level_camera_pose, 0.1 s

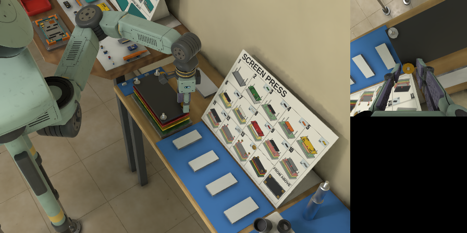R 27 994 886, 0 100 0, -13 0 99, 36. Camera 1099, -1 77 64, 100 1 0
R507749472500600500487500599036

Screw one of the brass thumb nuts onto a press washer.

R506749471500600500447500585036
